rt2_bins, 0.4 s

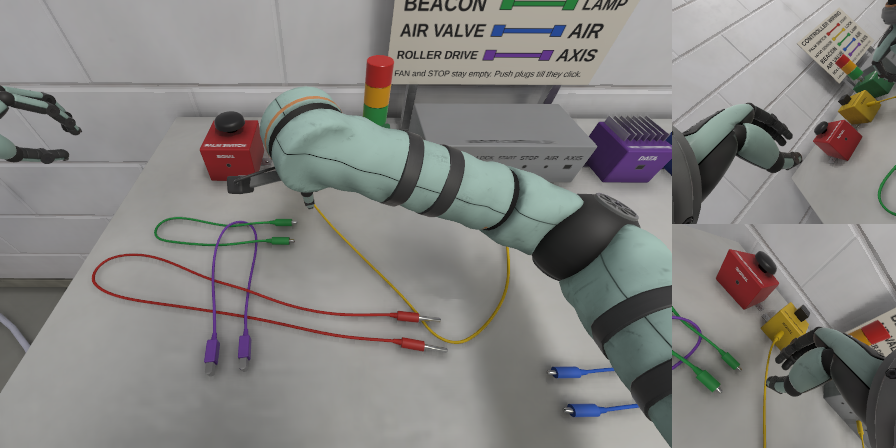R 562 42 76, 8 -1 -100, 100 5 8, 21, tips 13 23 105, 18 56 105, 3 56 105. L 541 338 186, 55 -30 -78, -68 37 -63, 21, tips 13 -23 105, 18 -56 105, 4 -56 105. Base. Head 0 34. Camera 210 2 409, 66 0 -75, 0 -100 0

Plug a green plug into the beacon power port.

0 130 164 119 127 142 118 189 128 128 128 128 128 128 128 128 128 126 133 129 127 126 133 188 128 128 128 128 128 128 128 128 128 128 128 128 128 128
